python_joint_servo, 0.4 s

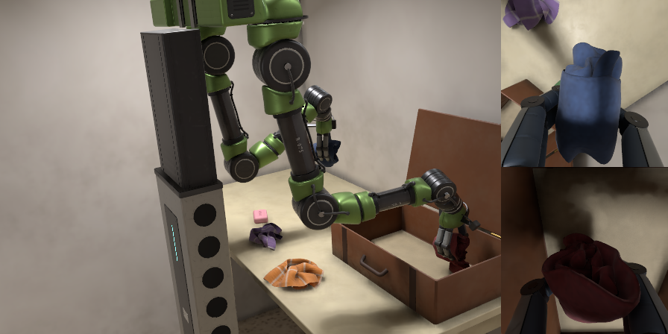R joints 15 4 93 15 -59 156, 545 -321 78, 0 0 -100, -100 -9 0, 14, tips 0 -16 144, 12 15 146, -12 16 146. L joints -9 3 126 -31 -99 -142, 476 215 262, 0 0 -100, 74 67 0, 16, tips 0 16 145, 12 -17 146, -12 -16 146. Torso joints 711. Base. Camera -477 -1268 815, 38 87 -31, 90 -43 -9
right.servo_j([0.263, 0.069, 1.614, 0.261, -1.034, 2.730])
right.gripper.move(0.014)
right.move_thumb(0.000, -0.016, 0.144)
right.move_index(0.012, 0.015, 0.146)
right.move_middle(-0.012, 0.016, 0.146)
left.servo_j([-0.155, 0.045, 2.203, -0.536, -1.734, -2.479])
left.gripper.move(0.016)
left.move_thumb(0.000, 0.016, 0.145)
left.move_index(0.012, -0.017, 0.146)
left.move_middle(-0.012, -0.016, 0.146)
torso.move(0.711)
base.move(0.000, 0.000, 0.000)

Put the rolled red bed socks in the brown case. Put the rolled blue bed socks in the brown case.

right.servo_j([0.277, 0.022, 1.606, 0.279, -0.984, 2.697])
right.gripper.move(0.000)
right.move_thumb(0.000, -0.012, 0.143)
right.move_index(0.012, 0.012, 0.145)
right.move_middle(-0.012, 0.012, 0.145)
left.gripper.move(0.002)
left.move_thumb(0.000, 0.011, 0.143)
left.move_index(0.012, -0.013, 0.145)
left.move_middle(-0.012, -0.012, 0.145)
